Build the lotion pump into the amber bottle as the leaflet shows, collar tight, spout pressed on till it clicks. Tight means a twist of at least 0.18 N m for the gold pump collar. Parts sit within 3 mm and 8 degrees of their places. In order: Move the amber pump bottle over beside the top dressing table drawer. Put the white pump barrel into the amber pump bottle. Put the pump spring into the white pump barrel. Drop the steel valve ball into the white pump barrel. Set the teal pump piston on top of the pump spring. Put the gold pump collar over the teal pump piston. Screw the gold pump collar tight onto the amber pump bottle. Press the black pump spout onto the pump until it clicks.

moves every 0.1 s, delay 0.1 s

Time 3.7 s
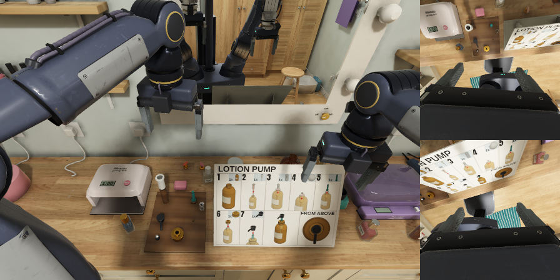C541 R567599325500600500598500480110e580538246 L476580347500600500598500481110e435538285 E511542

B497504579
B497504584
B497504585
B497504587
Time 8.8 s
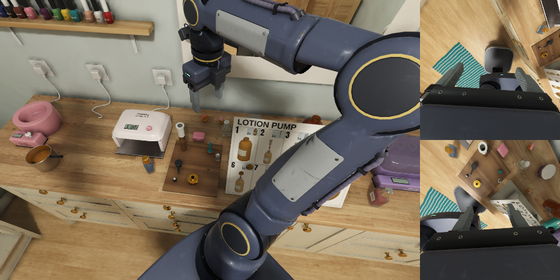C551 R499598358499600500574501568070e546535297 L391576285500600500574500568110e417534213 E458553

R556510517
R557511516
R557512517
R555512516
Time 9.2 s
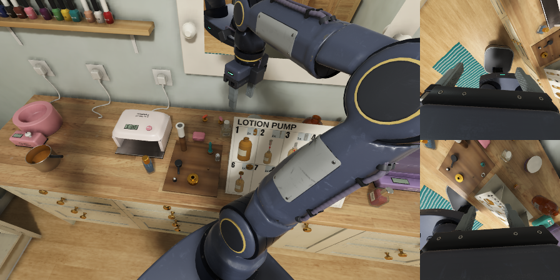C551 R522603365499600499574501568060e548535292 L391576285500600500574500568110e417534213 E458553

R556512517
R556513517
R555514517
R554515517
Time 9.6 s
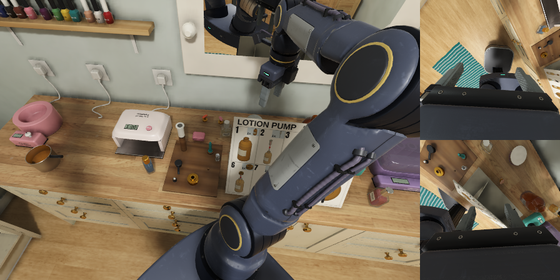C551 R545608372499600499574501568060e545534295 L391576285500600500574500568110e417534213 E458553

R555516517
R554517517
R554518517
R554520516
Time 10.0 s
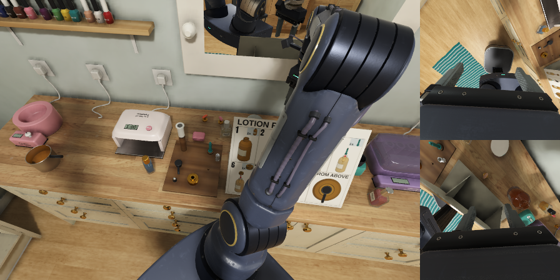C551 R568615380500600499574501567060e539536308 L391576285500600500574500568110e417534213 E458553

R552521516
R552524516
R548526515
R543531513
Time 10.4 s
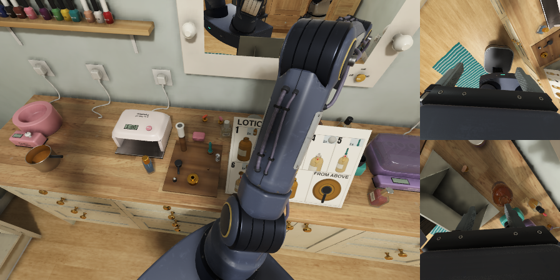C551 R589625387500600499574501568060e539545328 L391576285500600500574500568110e417534212 E458553

R534533510
R520530506
R507522502
R500512499
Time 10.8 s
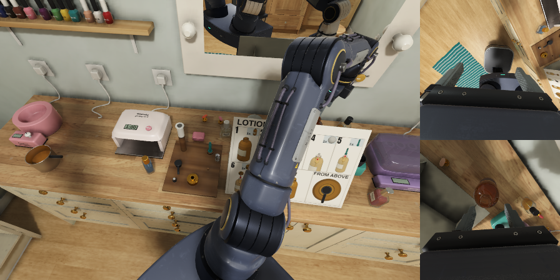C551 R602638390500600499574501568060e546557339 L391576285500600500574500568110e417534212 E458553

R499503499
hold
hold
hold
hold
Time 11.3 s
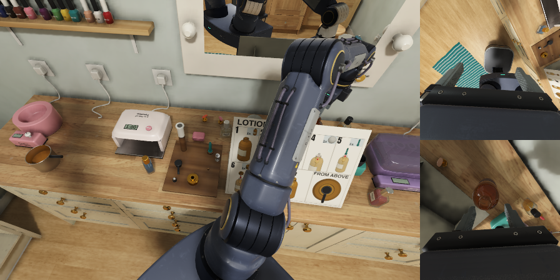C551 R602640391500600500574500568060e546558340 L391576285500600500574500568110e417534213 E458553

R499498498
R499498497
hold
hold
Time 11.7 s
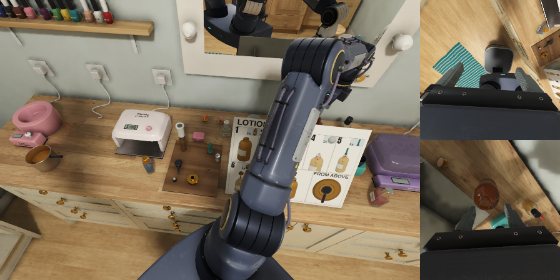C551 R601639390500600500574500568060e546558340 L391576285500600500574500568110e417534212 E458553

hold
R496510496
R493520493
R493523494
R497518496
